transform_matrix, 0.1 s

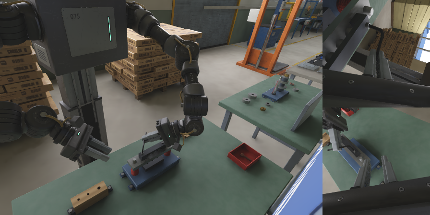R 457 -203 218, 58 55 -60, 69 -73 0, 24. L 449 -17 150, -68 -57 -46, -40 -23 89, 4. Base. Camera 828 -402 670, -52 65 -55, 75 66 6
right matrix: 0.437 0.687 0.580 0.457 0.416 -0.726 0.547 -0.203 0.798 0.002 -0.603 0.218; gripper: 0.024
left matrix: 0.609 -0.400 -0.685 0.449 -0.790 -0.229 -0.569 -0.017 0.071 0.888 -0.455 0.150; gripper: 0.004
base: 0.000 0.000 0.000

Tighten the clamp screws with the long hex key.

right matrix: 0.439 0.687 0.579 0.460 0.415 -0.726 0.548 -0.203 0.797 0.000 -0.604 0.217
left matrix: 0.636 -0.398 -0.661 0.454 -0.770 -0.274 -0.576 -0.017 0.048 0.875 -0.481 0.150; gripper: 0.000
